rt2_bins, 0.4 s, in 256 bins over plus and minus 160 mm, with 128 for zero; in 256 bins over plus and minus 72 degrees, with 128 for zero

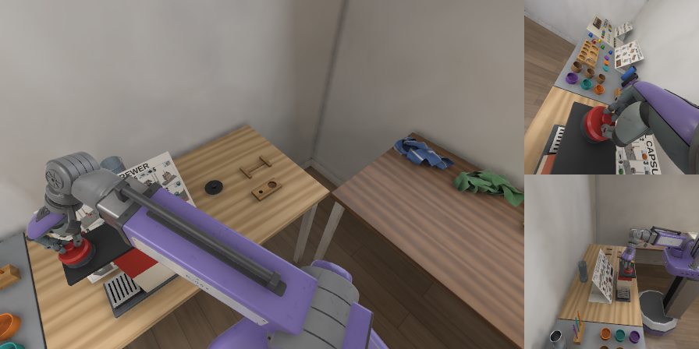R 493 365 341, 0 1 -100, 26 97 1, 13, tips 14 30 122, 24 59 122, 6 56 123, -8 29 64, -17 31 56. Base. Camera 21 129 894, 55 -36 -75, -55 -84 0

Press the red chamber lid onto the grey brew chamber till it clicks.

0 128 128 123 128 128 128 255 128 129 128 128 128 128 128 128 128 128 128 128 128 128 128 128 128 128
